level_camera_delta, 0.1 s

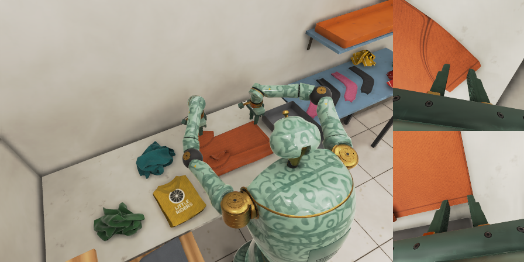R 259 1065 998, 0 100 0, -41 0 91, 34. L -53 1062 929, 1 100 1, -42 0 91, 33. Base. Camera 1914, -5 75 66, 100 6 0

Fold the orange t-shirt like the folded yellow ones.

R499514503500500500500 L494516511501500500500 B500500500
